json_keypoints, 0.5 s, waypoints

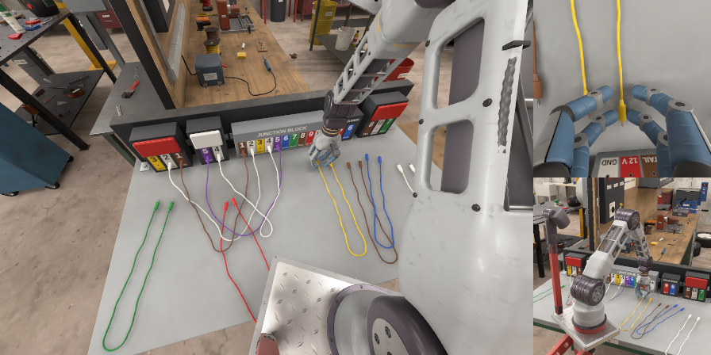R 755 131 35, -4 -2 -100, -42 91 0, 23, tips 19 -19 146, 18 20 147, -18 13 147, -18 -13 146. Base. Head 16 55. Camera 242 210 594, 55 16 -82, 28 -96 0
{"arm": {"points": [759.6, 133.1, 155.0, 763.6, 111.9, 35.1, 745.5, 150.5, 35.2], "thumb": [18.7, -18.9, 146.3], "index": [18.4, 19.8, 146.8], "middle": [-18.4, 13.2, 146.8], "ring": [-18.4, -12.9, 146.5]}, "base": [0.0, 0.0, 0.000], "head": [0.282, 0.962]}

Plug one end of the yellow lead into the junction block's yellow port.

{"arm": {"points": [758.3, 132.5, 133.4, 762.3, 111.2, 13.5, 744.2, 149.9, 13.6], "thumb": [18.7, -19.2, 146.4], "index": [18.4, 19.6, 146.8], "middle": [-18.4, 13.0, 145.9], "ring": [-18.4, -13.4, 146.1]}, "base": [0.2, 0.1, 0.000]}
